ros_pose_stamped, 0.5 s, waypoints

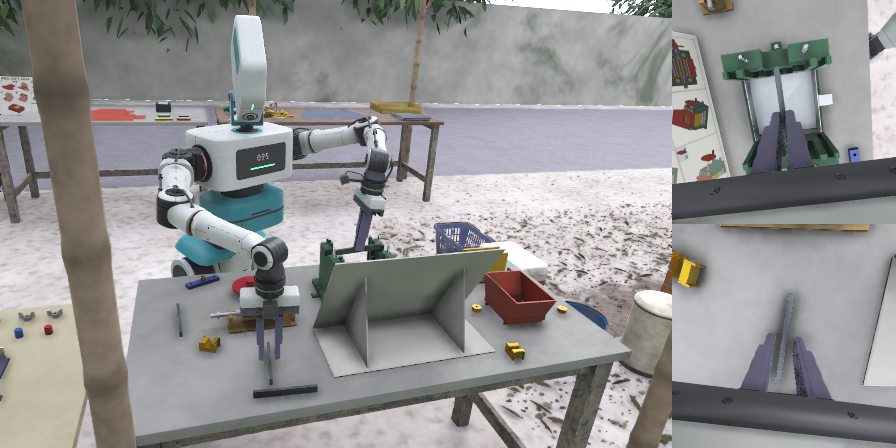R 605 -369 33, 0 0 -100, 62 78 0, 25. L 526 46 156, -8 -12 -99, -85 53 0, 7. Base. Camera 1319 -993 748, -60 71 -37, 75 66 5
right_pose: {position: {x: 0.6045, y: -0.3688, z: 0.0333}, orientation: {x: -0.329, y: -0.944, z: 0.001, w: 0.002}}
right_gripper: {position: 0.0252}
left_pose: {position: {x: 0.5264, y: 0.0464, z: 0.1558}, orientation: {x: 0.486, y: -0.871, z: 0.032, w: 0.062}}
left_gripper: {position: 0.0068}
base: {forward: 0.0000, left: 0.0000, turn_left: 0.000}

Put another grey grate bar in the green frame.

right_pose: {position: {x: 0.6041, y: -0.3682, z: 0.0226}, orientation: {x: -0.328, y: -0.945, z: 0.000, w: 0.001}}
right_gripper: {position: 0.0008}
left_pose: {position: {x: 0.5237, y: 0.0426, z: 0.1346}, orientation: {x: 0.486, y: -0.870, z: 0.040, w: 0.073}}
left_gripper: {position: 0.0002}
